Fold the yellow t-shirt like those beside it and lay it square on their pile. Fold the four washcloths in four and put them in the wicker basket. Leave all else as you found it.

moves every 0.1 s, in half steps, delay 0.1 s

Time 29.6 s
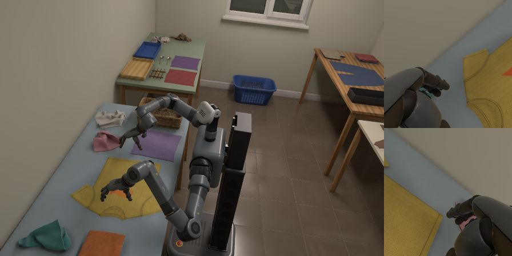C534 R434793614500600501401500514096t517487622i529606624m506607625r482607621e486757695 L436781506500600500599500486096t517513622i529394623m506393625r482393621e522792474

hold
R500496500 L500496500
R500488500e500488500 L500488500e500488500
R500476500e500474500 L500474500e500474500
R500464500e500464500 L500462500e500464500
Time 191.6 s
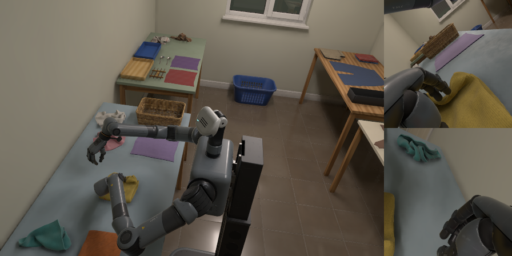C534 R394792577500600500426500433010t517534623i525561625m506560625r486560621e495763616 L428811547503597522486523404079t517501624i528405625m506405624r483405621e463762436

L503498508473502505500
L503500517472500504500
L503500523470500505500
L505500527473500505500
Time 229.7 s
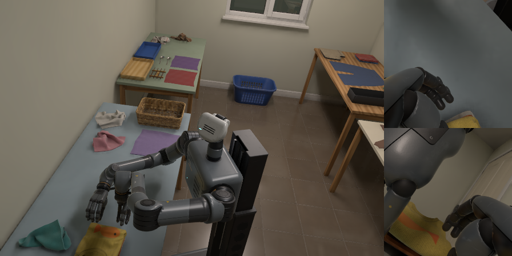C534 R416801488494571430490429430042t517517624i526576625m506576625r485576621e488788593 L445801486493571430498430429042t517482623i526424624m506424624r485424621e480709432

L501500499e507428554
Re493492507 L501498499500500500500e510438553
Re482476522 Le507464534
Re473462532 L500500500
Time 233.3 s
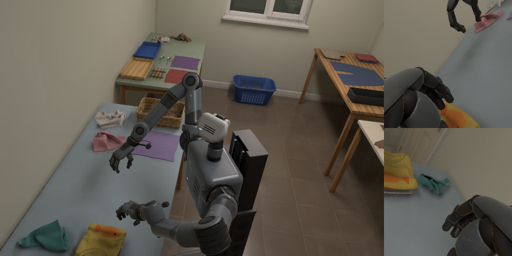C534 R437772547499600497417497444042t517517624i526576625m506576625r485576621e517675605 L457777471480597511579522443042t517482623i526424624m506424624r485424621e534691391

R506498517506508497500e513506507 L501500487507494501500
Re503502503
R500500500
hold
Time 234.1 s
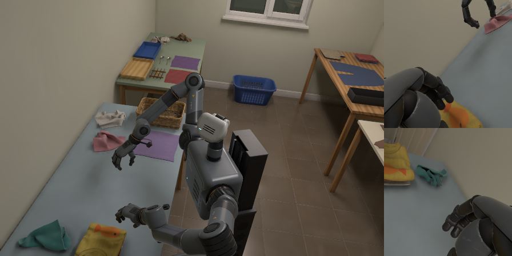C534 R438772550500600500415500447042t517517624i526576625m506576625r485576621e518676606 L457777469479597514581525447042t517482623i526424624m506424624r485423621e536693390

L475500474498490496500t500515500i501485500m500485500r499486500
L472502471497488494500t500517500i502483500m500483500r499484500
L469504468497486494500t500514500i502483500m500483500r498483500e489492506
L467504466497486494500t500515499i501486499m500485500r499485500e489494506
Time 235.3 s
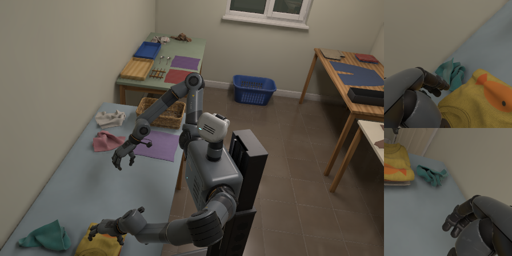C534 R438772550500600500415500447042t517517624i526576625m506576625r485576621e518676606 L435782448491600503597510477096t517513622i529394624m506393625r482393621e523687397

L468520481498484493500e469510509
L470522485497488494500e470516505
L474526489498492496500e472522501
L477534489498494496500e472532495
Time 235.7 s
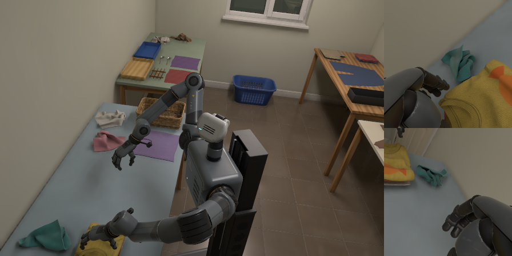C534 R438772550500600500415500447042t517517624i526576625m506576625r485576621e518676606 L429786444496600500599504487096t517513622i529394624m506393625r482393621e516690399

L479538491498496496500e476540491
L481538493500496497500e479542491
L484532496500496497500e481534493
L489524497e484526496
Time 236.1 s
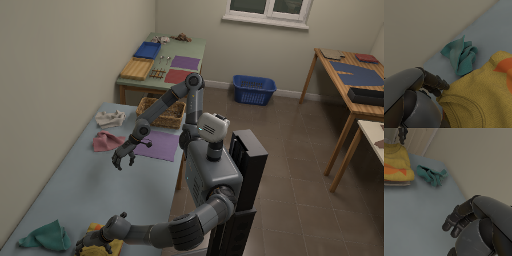C534 R438772550500600500415500447042t517517624i526576625m506576625r485576621e518676606 L425795442499600500600501490096t517513622i529394624m506393625r482393621e511698398

L494514500e491516497
hold
L500500500
hold
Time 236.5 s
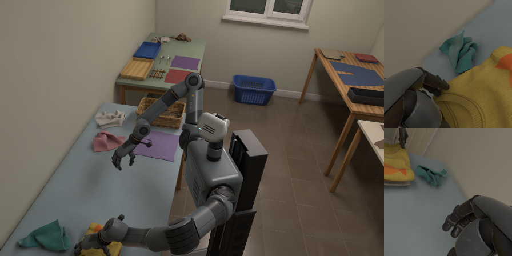C534 R438772550500600500415500447042t517517624i526576625m506576625r485576621e518676606 L423797442499600500600500491096t517513622i529394624m506393625r482393621e510700397

hold
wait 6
L500504500
L500508500e501514493
L500512500e501520490
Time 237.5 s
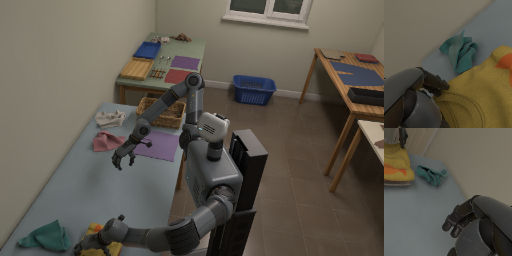C534 R438772550500600500415500447042t517517624i526576625m506576625r485576621e518676606 L423798442499600500600501491096t517513622i529394624m506393625r482393621e510701397

L501512499e501516493
L501510499e500514494
L500510500e498514496
L500512500
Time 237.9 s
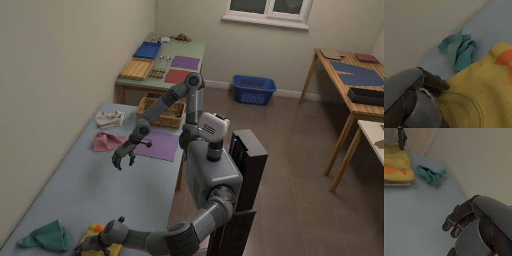C534 R438772550500600500415500447042t517517624i526576625m506576625r485576621e518676606 L423800442499600500600501491096t517513622i529394624m506393625r482393621e510704395

L500514500501500499500
L500510500
L500510500
L500510500
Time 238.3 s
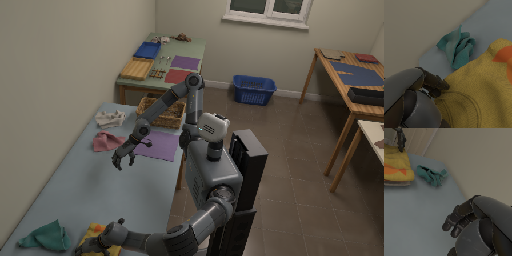C534 R438772550500600500415500447042t517517624i526576625m506576625r485576621e518676606 L423803442500600500600500491096t517513622i529394624m506393625r482393621e509706395

L498510496
L498510493
L500508492
L500506489
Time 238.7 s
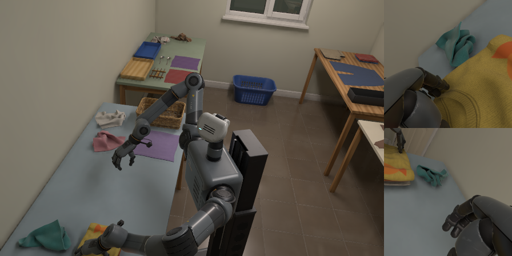C534 R438772550500600500415500447042t517517624i526576625m506576625r485576621e518676606 L423805441500600500600500491096t517513622i529394624m506393625r482393621e509707395

L500504489
L500502489
L498500490
L498500493
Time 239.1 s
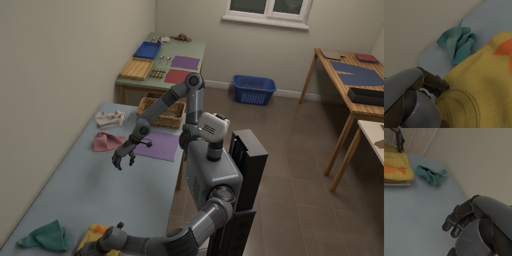C534 R438772550500600500415500447042t517517624i526576625m506576625r485576621e518676606 L423805439500600500600500491096t517513622i529394624m506393625r482393621e510708394

hold
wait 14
Lt500499500
hold
hold
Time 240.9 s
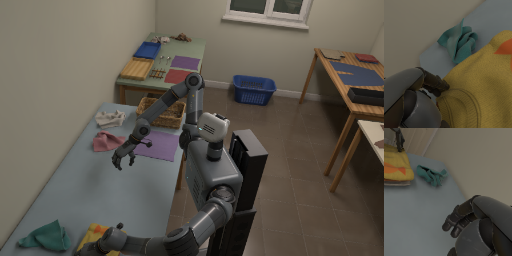C534 R438772550500600500415500447042t517517624i526576625m506576625r485576621e518676606 L423805438500600500600500491096t517512622i529394624m506393625r482393621e510708394

Lt499499500
hold
L500498500t500490502i500502501m500502500r500503500
L499486499t500486502i499507501m500508500r501509500
L499468499t500483501i499511501m500512500r501513500
L497456500t500487500i499512500m500511500r501513500
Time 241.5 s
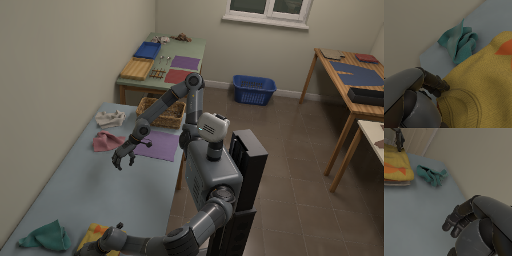C534 R438772550500600500415500447042t517517624i526576625m506576625r485576621e518676606 L423803438500600500600500491086t517501624i528400625m506398625r483400621e511705394

L493452502499500501500t500489500i499511500m500511500r501513500e513478501
L479452502499502504500t500490500i499511500m500512500r501513500e506484503
L463454507500504506500t500491500i499512500m500512500r501512500
L442460511502504507500i499511500m500512500r500505500
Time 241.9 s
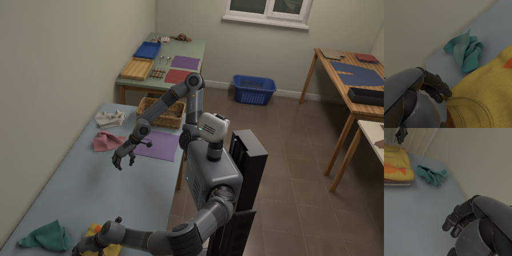C534 R438772550500600500415500447042t517517624i526576625m506576625r485576621e518676606 L419793438498600500599502490056t517487624i527415625m506414625r484417621e512701396

L428464515502506510500t500491499i500503500m500501500
L424474516502506510500t500501500i500501500m500501500r500501500
L427484513502506510500t500501500i500502500m500502500r500503500
L430492510502508510500t501492499i499509499m500507499e458510532
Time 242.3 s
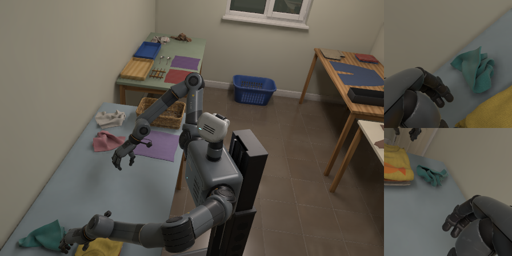C534 R438772550500600500415500447042t517517624i526576625m506576625r485576621e518676606 L404786442492600501599508486044t517481623i526422625m506419625r485421621e503701402

L431494509502508510500t500501500i500502500m500502500r500501500
L437496509500506508500t500502500m500502500r500501500
L442498509502506507500
L451498506502506507500m500501500
